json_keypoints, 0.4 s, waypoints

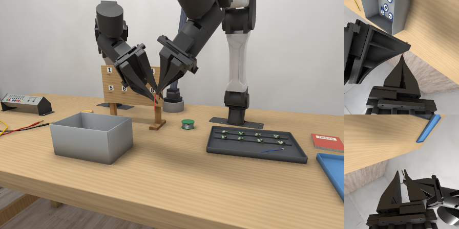R 439 173 1005, 19 81 -56, -65 53 54, 14. L 458 191 1027, 41 -46 -79, -13 82 -55, 0. Camera 876 430 1117, -86 -43 -29, -44 90 -1
{"right": {"points": [415.6, 75.7, 1071.6, 449.9, 163.8, 995.6, 427.3, 181.9, 1014.2]}, "left": {"points": [408.6, 246.0, 1121.4, 456.2, 198.8, 1021.3, 458.9, 182.3, 1032.3]}}

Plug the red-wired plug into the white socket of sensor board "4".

{"right": {"points": [415.4, 76.1, 1071.8, 450.0, 163.7, 995.4, 428.1, 182.2, 1014.4]}, "left": {"points": [408.2, 242.7, 1120.1, 456.1, 198.0, 1019.1, 458.5, 181.2, 1029.6]}}
